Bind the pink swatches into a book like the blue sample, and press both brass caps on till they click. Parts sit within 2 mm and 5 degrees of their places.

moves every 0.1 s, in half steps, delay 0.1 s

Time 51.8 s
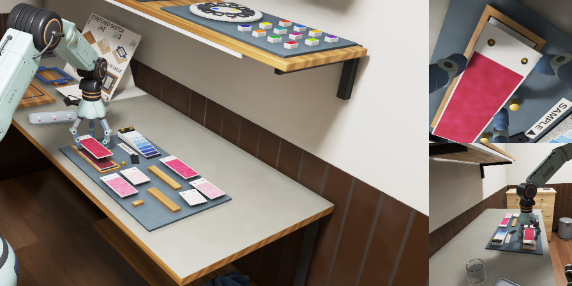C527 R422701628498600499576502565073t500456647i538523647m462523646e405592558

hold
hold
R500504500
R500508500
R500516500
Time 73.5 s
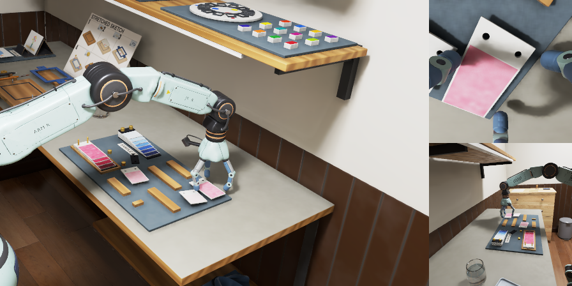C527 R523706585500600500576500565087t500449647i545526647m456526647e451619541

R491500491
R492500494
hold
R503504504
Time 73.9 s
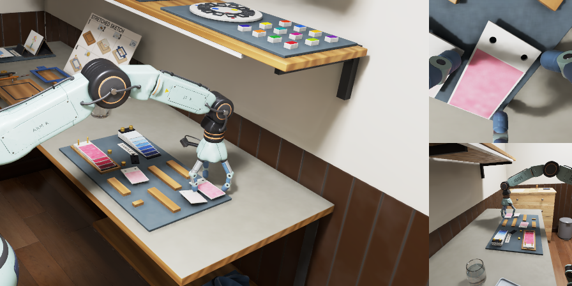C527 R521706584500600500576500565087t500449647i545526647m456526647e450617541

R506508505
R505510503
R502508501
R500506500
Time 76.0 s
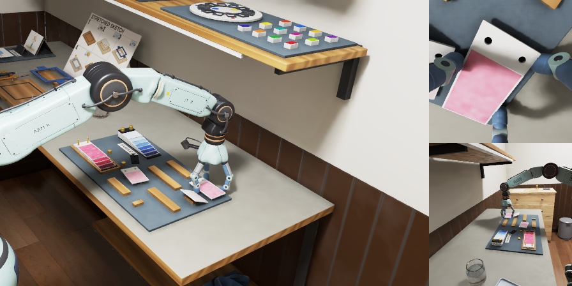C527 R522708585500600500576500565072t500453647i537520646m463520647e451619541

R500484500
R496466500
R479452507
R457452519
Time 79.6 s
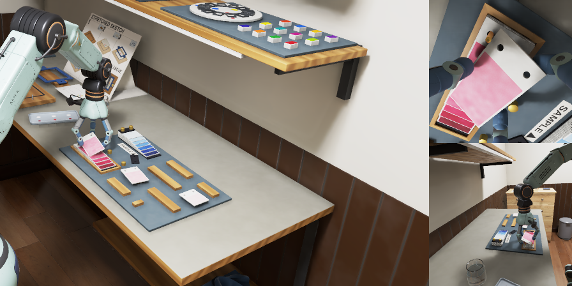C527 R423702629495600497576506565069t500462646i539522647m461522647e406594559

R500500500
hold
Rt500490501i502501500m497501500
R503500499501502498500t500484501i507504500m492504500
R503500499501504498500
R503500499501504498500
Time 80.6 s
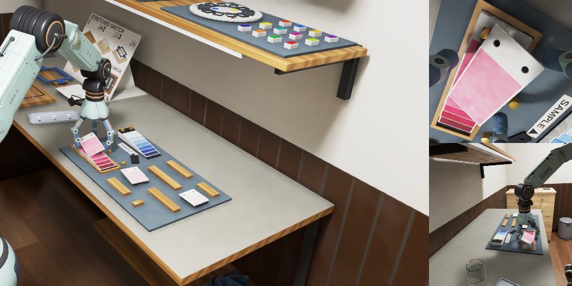C527 R424702629497600498579503561091t500446647i546527647m454526647e406593558

R503500499501506498500
R504500500501506498500
R504500500502504496500
R504500500502504496500
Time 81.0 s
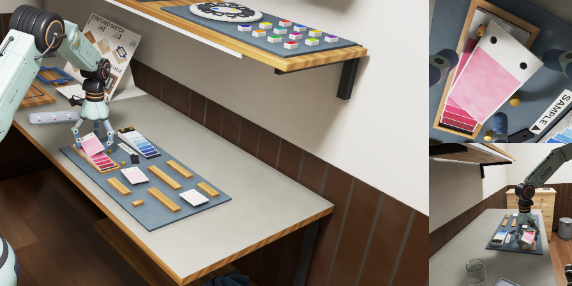C527 R425702628499600499582501557091t500446647i546527647m454527647e406593558

R503500499501504498500
R503500499
hold
hold
hold
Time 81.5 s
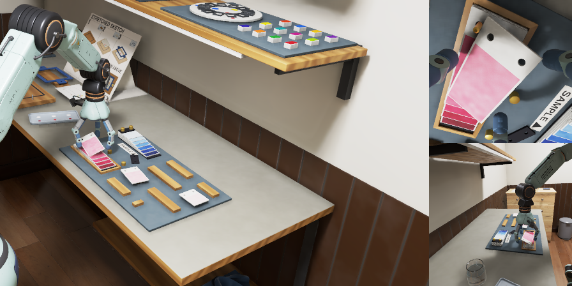C527 R425702628500600500583500556091t500446647i546527647m454527647e406592558

R502490496510500507500t500501500i497498500m503499500
R504478491522500515500t500506499i492495499m508496499
R506472487526502519500t500502500i497498500m503498500
R505472489524502518500i501501500m499500500
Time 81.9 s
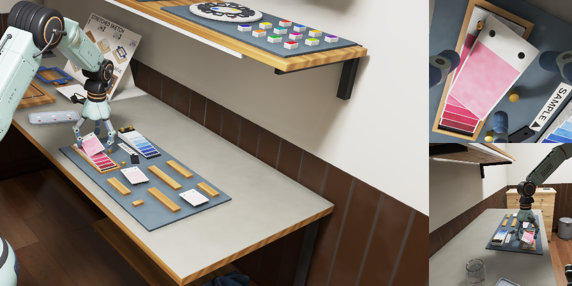C527 R426699628493599510583500556082t500449647i542524646m458524646e407589554

R495476491515500510500t500498500
R485482490
R478492490m499501500
R478500490
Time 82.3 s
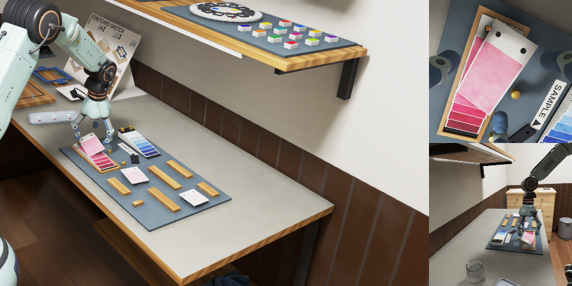C527 R424694626487597519583500555086t500448647i544526646m456525647e407584547

R485510495499500502500
R493516501
R497520505
R499518506
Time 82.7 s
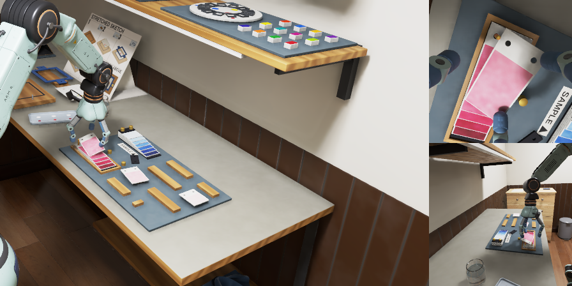C527 R421696625487597519583501555087t500448647i544526646m456526647e406584546

R502514505
R503510504
R501508503
hold
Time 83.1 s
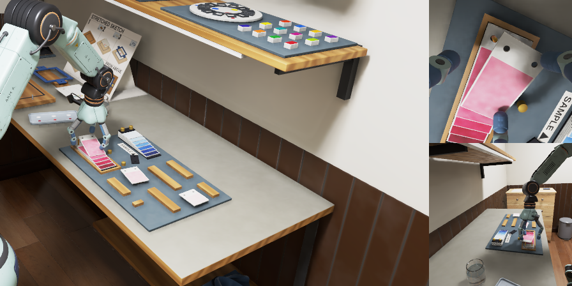C527 R422699626487597519583501555087t500448647i544526646m456526647e407585549

R506496501
R514492502
R520494505
R521498508
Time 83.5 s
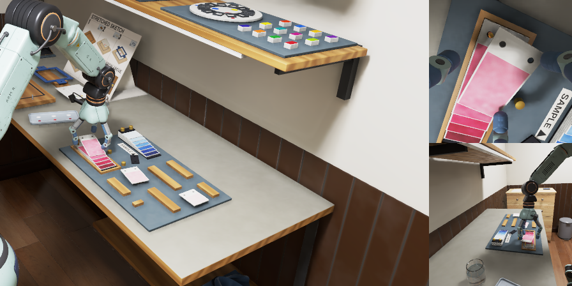C527 R423699626487597519583501555087t500448647i544526646m456526647e407586549

R514500507
hold
hold
hold
R500506500501500498500
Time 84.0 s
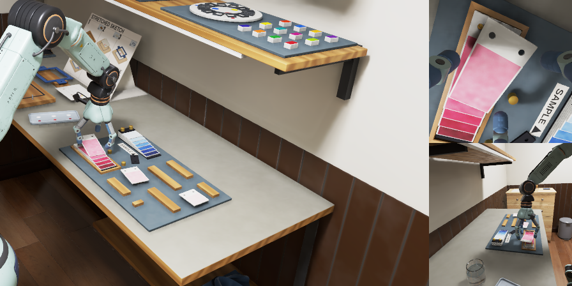C527 R426699627487597519583501555087t500448647i544526646m456526647e409587550

R501512503502502496500
R497520505
R497524505
R498518504
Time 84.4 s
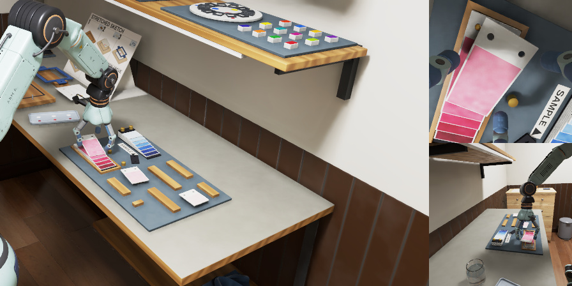C527 R426701628488597519584499555087t500448647i544526646m456526647e408587550

hold
hold
hold
hold
R500498500
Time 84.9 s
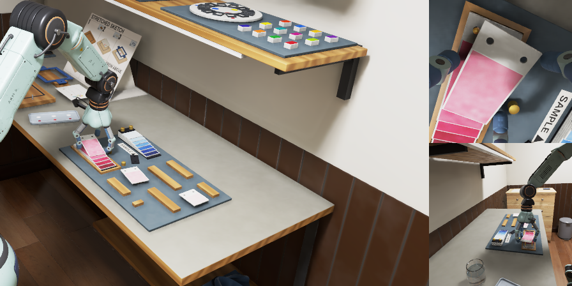C527 R425703628488597519584499555087t500448647i544526646m456526647e409588552

hold
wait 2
Rt500509500i495497500m505497500
hold
hold
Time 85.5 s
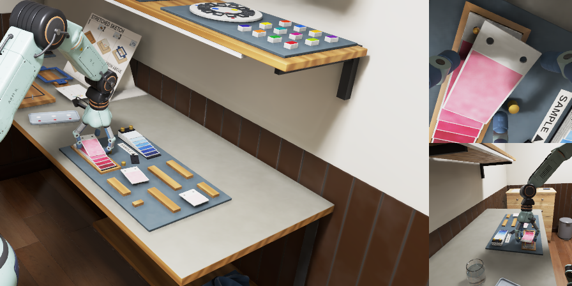C527 R425703628488597519584499555085t500450647i544525646m456525647e409588552

Rt500504500i497498500m503498500
Rt500506500i496496500m504497500
Rt500508499i494495500m505495499
Rt500509499i494494500m506494499
Rt500510498i494493500m506493499
Rt500511497i495492499m506493499
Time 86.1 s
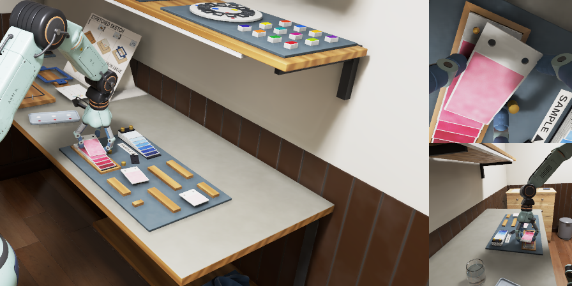C527 R425703628488597519584499555074t500455647i538523647m461523646e409588552

R498500499t500512497i496492499m505492499
hold
hold
R500492500499498497500
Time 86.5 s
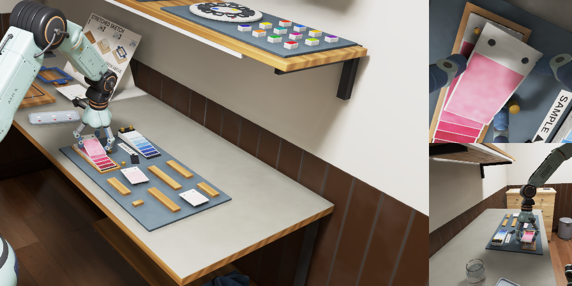C527 R425703628488597519584499555073t500456646i538523647m462523647e409588551

R500484500495496496500
R495484502488492492500
R488488503479488488500
R483492503477486484500
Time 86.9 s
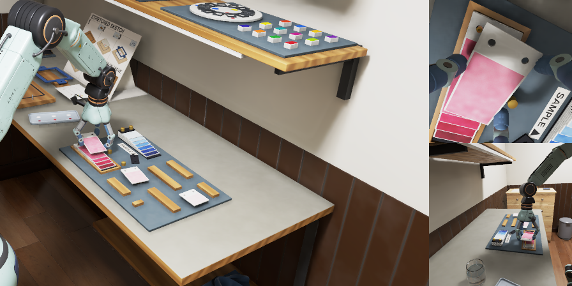C527 R425700628491598515582499557073t500456646i538523647m462523647e407588552

R483496503478486485500
R488500501486492491500
hold
hold
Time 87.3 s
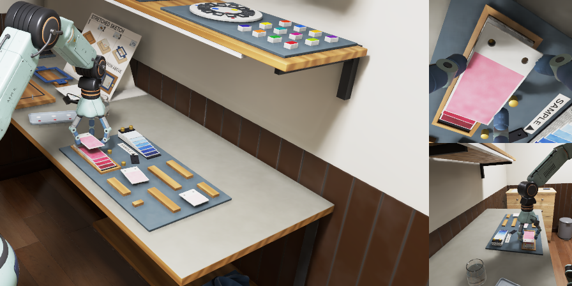C527 R422699628500600500576500565073t500456646i538523647m462523647e404590556

hold
R503504499502498501500
R504508497504498502500
R504510497
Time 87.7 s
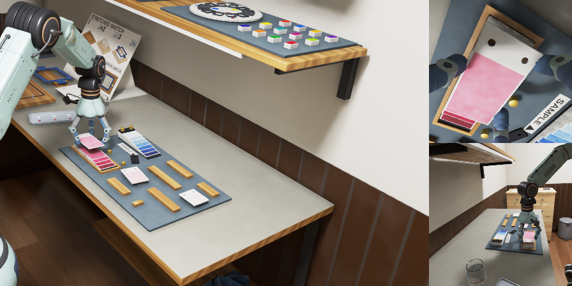C527 R422700628500600500576500565073t500456646i538523647m462523647e404590556

R501510498
R500508500
hold
hold
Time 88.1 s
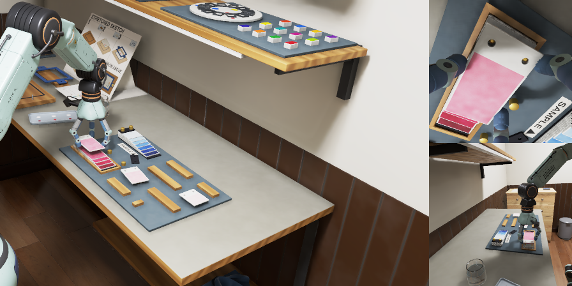C527 R422702628499600502576500565068t500459646i537521647m463521646e404591556

Rt500491502i504506500m496506501
hold
hold
Rm498502500
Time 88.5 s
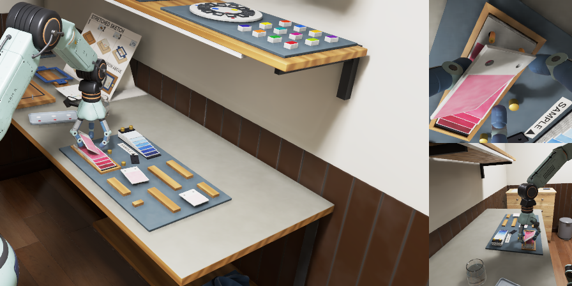C527 R422702628499600502576500565067t500460646i537520646m463520647e405591557

hold
hold
hold
Rt500493500
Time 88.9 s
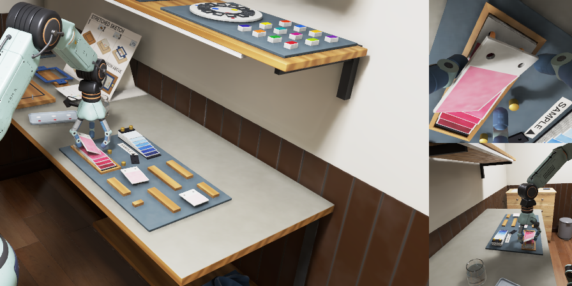C527 R422702628499600502576500565073t500457646i539523646m461522647e404591557

Rt500482500
hold
hold
Rt500496500
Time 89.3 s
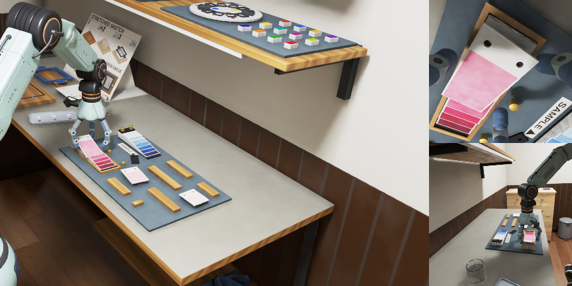C527 R422702628499600502576500565082t500442647i539523646m461522647e404591557

hold
hold
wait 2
R500500504510504507500t500499500
R498502508519510516500
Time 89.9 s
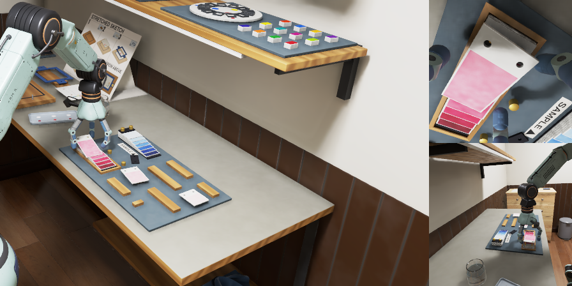C527 R422702628499600502576500565085t500438647i539523646m461522647e404591557

R500502509523512518500
R500502509521510517500
R502502505513506511500
hold
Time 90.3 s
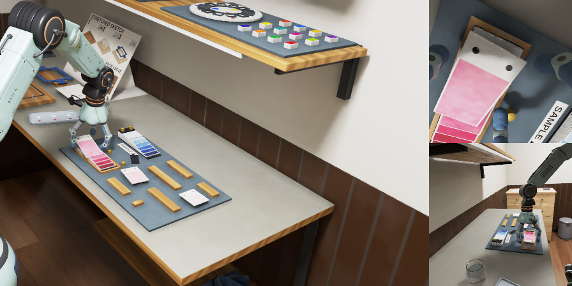C527 R422702630488598516580500559085t500438647i539523646m461522647e407589553

hold
hold
R500498500
hold
hold
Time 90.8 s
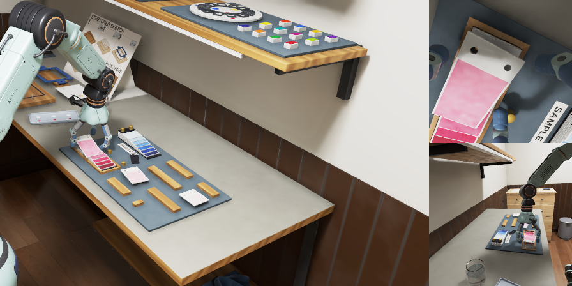C527 R422702630487597518581500559085t500438647i539523646m461522647e408589553

hold
Rt500508500i497498501m504498501
hold
Ri497498501m504498501
Ri496498501m505497501
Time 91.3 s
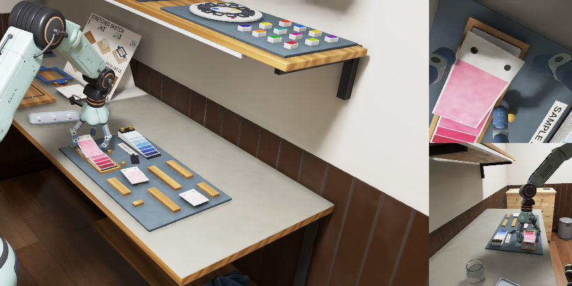C527 R422702630487597518581500559077t500444647i537521647m464521647e408589553

Ri496497500m505497500
Ri495497500m505497500
Ri495497500m506497499
Ri495497500m505497500
